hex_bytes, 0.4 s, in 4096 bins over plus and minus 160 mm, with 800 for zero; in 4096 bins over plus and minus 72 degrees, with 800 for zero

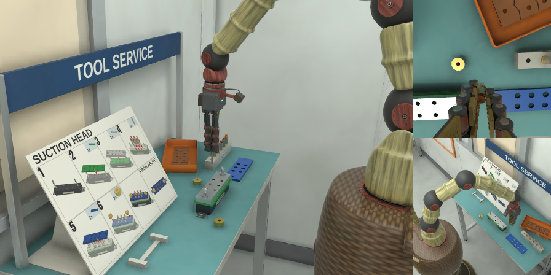R 32 484 1282, 0 100 1, 34 -1 94, 9. Base. Camera 605, 1 34 94, 100 -3 0

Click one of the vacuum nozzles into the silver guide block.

5F72BD7C6800800800FF0800800800
